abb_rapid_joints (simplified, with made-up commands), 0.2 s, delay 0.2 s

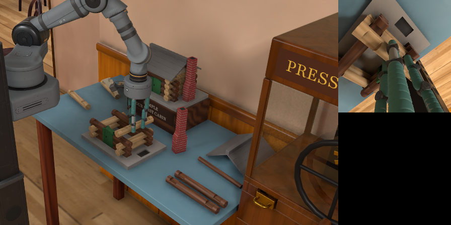R joints -47 102 50 99 -10 37 -63, 388 -206 121, -1 1 -100, -3 -100 -1, 39. Torso joints 862. Base. Camera -585 -1221 997, 65 57 -50, 69 -73 7
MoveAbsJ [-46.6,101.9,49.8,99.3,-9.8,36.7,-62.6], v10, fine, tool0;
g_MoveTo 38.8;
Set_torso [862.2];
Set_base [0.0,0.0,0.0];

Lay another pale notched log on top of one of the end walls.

MoveAbsJ [-46.5,102.1,50.1,99.2,-9.6,35.8,-63.7], v10, fine, tool0;
g_MoveTo 29.0;
Set_base [0.0,0.1,0.0];
